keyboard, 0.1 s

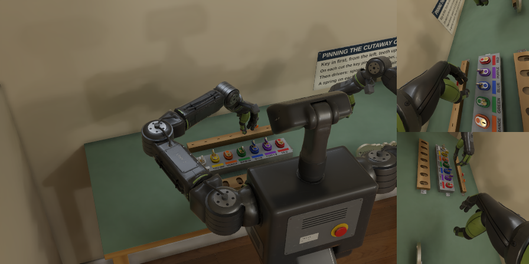R 451 1041 1381, 1 100 0, -95 1 32, 50, tips 15 14 124, 24 79 125, 6 79 125, -10 40 66, -21 39 60. L 135 1085 1363, -1 100 -2, -64 -2 -76, 19, tips 15 -30 124, 24 -64 125, 6 -64 125, -10 -41 66, -21 -39 59. Base. Camera 1998, -2 63 78, 100 4 0

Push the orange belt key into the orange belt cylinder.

R> x1 L> d6 r2 w13 q8
